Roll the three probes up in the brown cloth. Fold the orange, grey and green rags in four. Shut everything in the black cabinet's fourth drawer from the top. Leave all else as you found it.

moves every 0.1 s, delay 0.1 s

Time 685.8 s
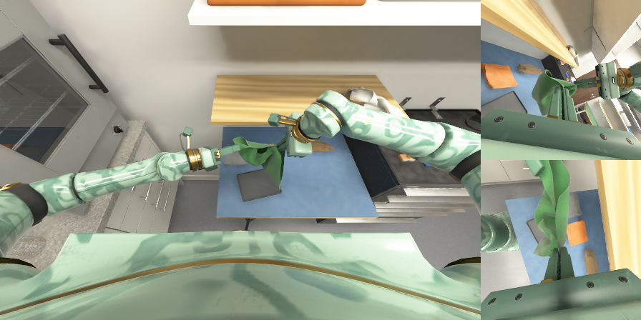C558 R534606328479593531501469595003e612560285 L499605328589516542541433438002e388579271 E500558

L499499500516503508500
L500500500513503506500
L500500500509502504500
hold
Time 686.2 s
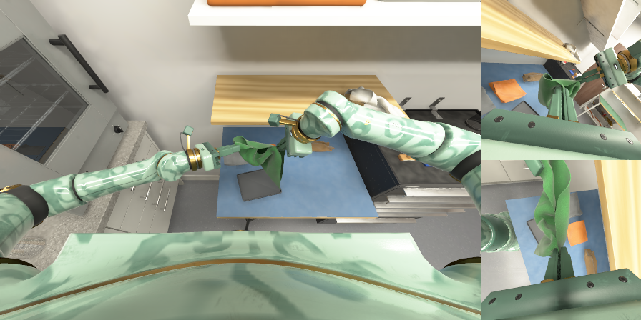C558 R534606328479593531501468595003e612560285 L499605328590516541544453423002e388578271 E500558

hold
hold
hold
hold
L500500500502501503500
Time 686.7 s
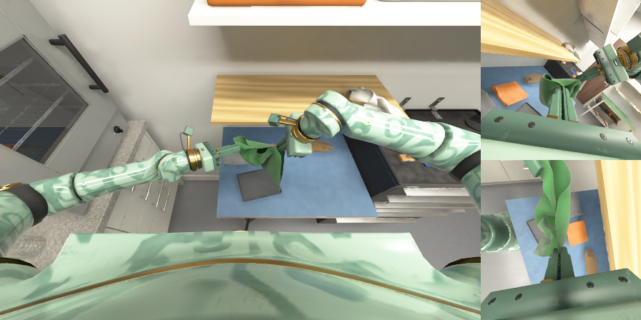C558 R534606328479593531501468595003e612560285 L499605328590517541544457421002e388578271 E500558

L500500500503503506500
R501500500 L500500500505505509500
R502500500 L500500500506506511500
R503500500501500501500 L500501500506506513500e498481516
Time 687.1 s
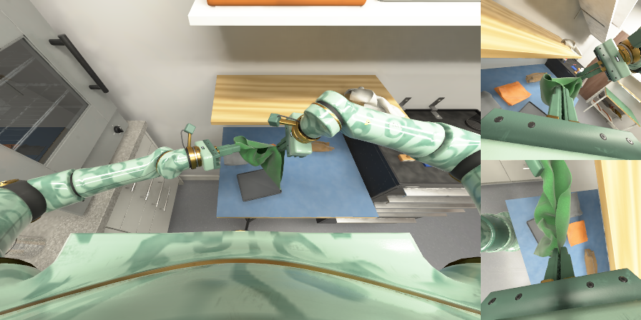C558 R534606328479593531500468595003e612560285 L499605328590522538544464418002e388576274 E500558

R503500499 L499501500506507513500
R503500499501499501500 L499500500506507513500
R503499499 L499501499506507513500e501476518
R503499499 L500501499507507513500e503475519
